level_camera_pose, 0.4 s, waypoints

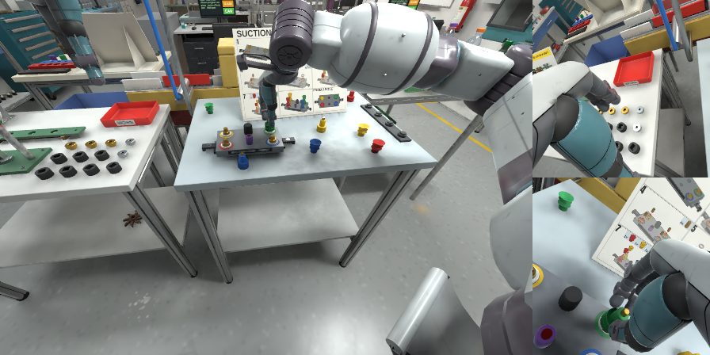R 11 295 559, 1 100 0, -16 0 99, 17, tips 20 39 153, 34 76 155, 9 77 154. L -333 110 409, 0 100 0, 62 0 -78, 119, tips 22 14 152, 30 -130 154, 6 -130 154. Base. Camera 374, 0 71 71, 100 0 0
R503574390501600500484500599017t500500500i500500500m500500500 L417527352500600500562500422119t500500500i500500500m500500500 B500500500

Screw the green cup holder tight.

R503574390501600500423501564023t500497500i499503500m500503501
